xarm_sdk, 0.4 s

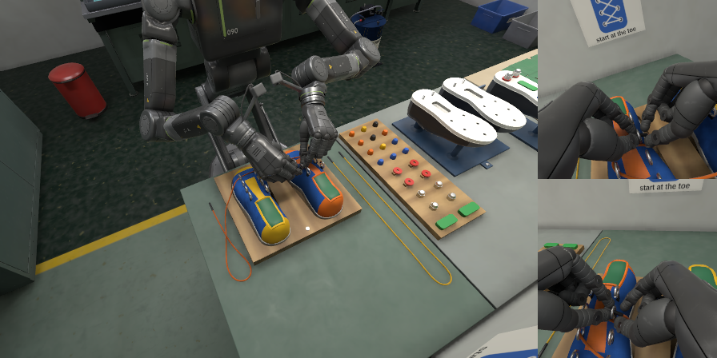R 571 -86 91, 14 66 -74, 99 -11 10, 1, tips 15 35 124, 16 59 125, 7 44 72, -10 41 64, -22 40 57. L 570 -58 100, 29 -44 -85, -95 -1 -32, 0, tips 14 -40 125, 17 -55 126, 6 -44 67, -10 -42 59, -22 -40 54. Base. Camera 927 -317 604, -56 24 -80, 45 89 -4
right.set_servo_cartesian([571.3, -85.8, 91.3, 172.6, -42.0, 88.9])
right.set_gripper_position(11)
right.move_thumb(15.1, 35.0, 124.3)
right.move_index(15.8, 58.9, 125.4)
right.move_middle(6.6, 43.7, 72.1)
right.move_ring(-9.6, 40.5, 64.3)
right.move_little(-21.7, 39.5, 57.4)
left.set_servo_cartesian([569.5, -57.8, 100.4, -159.3, -24.7, -98.1])
left.set_gripper_position(0)
left.move_thumb(14.2, -39.7, 124.9)
left.move_index(16.8, -54.9, 126.2)
left.move_middle(6.2, -43.7, 67.1)
left.move_ring(-10.3, -41.7, 59.4)
left.move_little(-21.6, -40.3, 54.0)
base.move(0.0, 0.0, 0.0)

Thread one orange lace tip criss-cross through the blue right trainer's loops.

right.set_servo_cartesian([570.4, -98.8, 116.9, 170.7, -48.6, 89.7])
right.set_gripper_position(36)
right.move_thumb(15.1, 32.7, 124.5)
right.move_index(15.3, 60.8, 125.7)
right.move_middle(6.6, 43.7, 74.6)
right.move_ring(-9.6, 40.5, 65.8)
right.move_little(-21.5, 39.2, 58.7)
left.set_servo_cartesian([567.0, -46.7, 105.0, -159.4, -24.7, -98.1])
left.move_thumb(15.2, -45.7, 122.9)
left.move_index(16.8, -47.9, 124.2)
left.move_middle(6.2, -44.0, 67.3)
left.move_ring(-10.5, -41.9, 59.2)
left.move_little(-20.9, -40.1, 53.9)
